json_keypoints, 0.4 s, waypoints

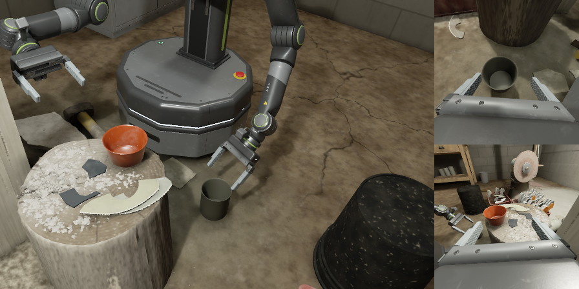R 554 -6 445, 17 95 -28, 99 -17 4, 110. L 290 349 137, 65 -24 -72, -34 -94 0, 110. Camera 1027 672 989, -67 -32 -67, -52 85 11
{"right": {"points": [533.2, -119.6, 478.1, 489.8, 4.7, 442.2, 617.9, -17.1, 447.4]}, "left": {"points": [211.3, 378.0, 223.6, 267.5, 288.4, 137.3, 311.9, 410.6, 137.3]}}

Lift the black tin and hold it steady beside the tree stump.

{"right": {"points": [525.0, -172.8, 400.2, 481.3, -45.2, 379.5, 609.4, -67.6, 379.6]}, "left": {"points": [211.4, 377.6, 223.7, 267.3, 288.2, 137.1, 311.8, 410.3, 137.2]}}
